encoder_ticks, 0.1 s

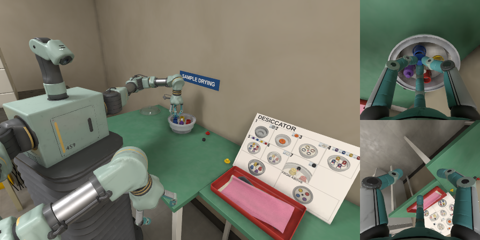R joints 86 30 -76 101 -113 97 132, 489 -30 136, -1 39 -92, 0 92 39, 80, tips 0 -48 147, 41 24 147, -42 24 147. L joints 90 116 -83 104 -130 122 76, 169 644 108, -2 -1 -100, -64 77 0, 9, tips 0 13 146, 12 -7 146, -9 -6 146. Torso joints 344. Base. Camera 725 -332 616, -42 79 -44, 87 48 3
3029,2385,1185,3202,767,3149,3547,80,0,-48,147,41,24,147,-42,24,147,3077,3367,1102,3230,570,3432,2910,9,0,13,146,12,-7,146,-9,-6,146,344,0,0,2048

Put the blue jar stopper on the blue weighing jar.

3029,2385,1184,3201,767,3149,3546,80,0,-49,147,42,24,147,-42,24,147,3082,3369,1090,3235,568,3421,2920,0,0,3,142,2,2,140,-2,-1,143,344,0,0,2048
